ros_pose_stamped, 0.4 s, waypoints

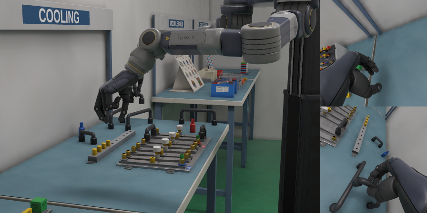R 409 -569 150, 0 0 -100, 69 72 0, 12, tips 14 32 125, 24 58 125, 7 60 125, -10 42 57, -22 41 52. L 622 185 198, 0 0 -100, -100 1 0, 26, tips 15 -26 124, 24 -67 126, 7 -68 126, -9 -40 65, -22 -38 59. Base. Camera 788 1360 440, -24 -95 -18, -97 25 0
right_pose: {position: {x: 0.4089, y: -0.5690, z: 0.1501}, orientation: {x: -0.374, y: -0.927, z: 0.000, w: 0.000}}
right_gripper: {position: 0.0121}
right_thumb: {thumb_x: 0.0143, thumb_y: 0.0321, thumb_z: 0.1245}
right_index: {index_x: 0.0236, index_y: 0.0584, index_z: 0.1252}
right_middle: {middle_x: 0.0065, middle_y: 0.0600, middle_z: 0.1249}
right_ring: {ring_x: -0.0104, ring_y: 0.0421, ring_z: 0.0574}
right_little: {little_x: -0.0217, little_y: 0.0414, little_z: 0.0522}
left_pose: {position: {x: 0.6223, y: 0.1852, z: 0.1976}, orientation: {x: -0.704, y: 0.710, z: 0.001, w: 0.003}}
left_gripper: {position: 0.0264}
left_thumb: {thumb_x: 0.0151, thumb_y: -0.0259, thumb_z: 0.1244}
left_index: {index_x: 0.0240, index_y: -0.0670, index_z: 0.1257}
left_middle: {middle_x: 0.0068, middle_y: -0.0675, middle_z: 0.1255}
left_ring: {ring_x: -0.0095, ring_y: -0.0399, ring_z: 0.0654}
left_little: {little_x: -0.0215, little_y: -0.0385, little_z: 0.0592}
base: {forward: 0.0000, left: 0.0000, turn_left: 0.000}

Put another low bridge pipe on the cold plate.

right_pose: {position: {x: 0.4179, y: -0.5280, z: 0.1496}, orientation: {x: -0.422, y: -0.906, z: -0.001, w: 0.001}}
right_gripper: {position: 0.0000}
right_thumb: {thumb_x: 0.0157, thumb_y: 0.0402, thumb_z: 0.1227}
right_index: {index_x: 0.0236, index_y: 0.0554, index_z: 0.1242}
right_middle: {middle_x: 0.0063, middle_y: 0.0572, middle_z: 0.1235}
right_ring: {ring_x: -0.0106, ring_y: 0.0423, ring_z: 0.0571}
right_little: {little_x: -0.0214, little_y: 0.0414, little_z: 0.0521}
left_pose: {position: {x: 0.6223, y: 0.1856, z: 0.1977}, orientation: {x: -0.704, y: 0.710, z: 0.001, w: 0.003}}
left_thumb: {thumb_x: 0.0153, thumb_y: -0.0267, thumb_z: 0.1244}
left_index: {index_x: 0.0240, index_y: -0.0669, index_z: 0.1257}
left_middle: {middle_x: 0.0068, middle_y: -0.0676, middle_z: 0.1255}
left_ring: {ring_x: -0.0095, ring_y: -0.0399, ring_z: 0.0652}
left_little: {little_x: -0.0212, little_y: -0.0384, little_z: 0.0587}
base: {forward: 0.0000, left: -0.0001, turn_left: 0.000}
